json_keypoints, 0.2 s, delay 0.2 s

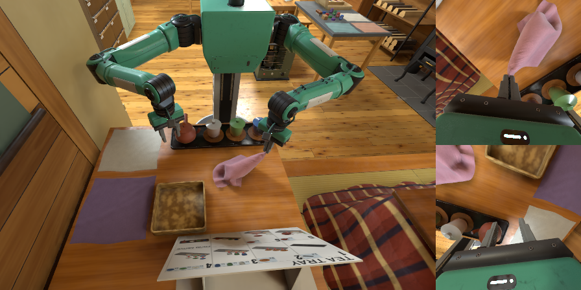R 582 -301 175, 0 0 -100, 49 -87 0, 46. L 639 67 135, 3 -3 -100, -75 -66 0, 2. Base. Camera 1104 -180 725, -64 7 -76, 8 100 2
{"right": {"points": [582.3, -300.9, 295.2, 565.5, -272.1, 175.2, 597.9, -329.8, 175.1]}, "left": {"points": [635.6, 70.3, 254.6, 630.6, 59.5, 134.7, 647.2, 74.1, 134.7]}, "base": [0.0, 0.0, 0.000]}

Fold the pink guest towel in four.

{"right": {"points": [580.0, -304.9, 294.9, 562.9, -276.2, 175.0, 595.8, -333.7, 174.9]}, "left": {"points": [635.8, 100.8, 237.3, 627.4, 92.9, 117.3, 645.6, 108.4, 117.3]}}
